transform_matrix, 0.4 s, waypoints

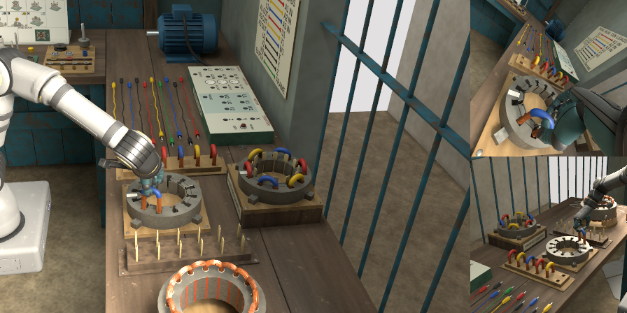R 444 -60 905, 0 3 -100, 52 85 3, 2, tips 14 28 90, 16 48 92, 5 37 53. Base. Camera 373 -1055 1637, 22 82 -53, 97 -21 7
matrix: -0.854 0.520 -0.004 0.444 0.520 0.854 0.032 -0.060 0.020 0.025 -0.999 0.905; gripper: 0.002; thumb: 0.014 0.028 0.090; index: 0.016 0.048 0.092; middle: 0.005 0.037 0.053
base: 0.000 0.000 0.000

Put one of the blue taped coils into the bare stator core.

matrix: -0.854 0.520 -0.007 0.444 0.520 0.854 0.027 -0.060 0.020 0.020 -1.000 0.901; gripper: 0.001; thumb: 0.016 0.033 0.088; index: 0.017 0.042 0.088; middle: 0.005 0.038 0.053
